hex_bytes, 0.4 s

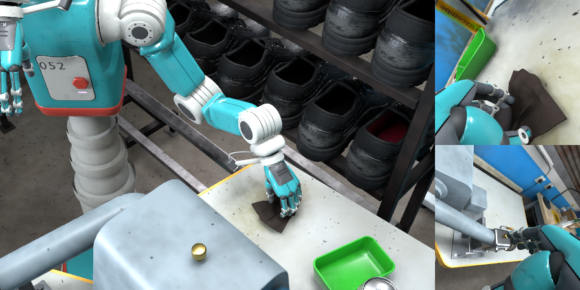R -251 443 524, 0 100 0, 0 0 -100, 63, tips 10 -8 81, 14 69 82, 3 70 83, -8 70 80, -19 69 68. L 117 780 594, 1 100 -2, -56 2 83, 26, tips 10 -13 82, 14 -50 83, 3 -49 82, -8 -44 80, -18 -46 72. Camera 1550, 0 72 69, 100 -1 0

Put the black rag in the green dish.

7FF7FA7FE8008007FF0008008008008008008008008008008008008008008008006FC8F57F68008007FF912800800800800800800800800800800800800800800800
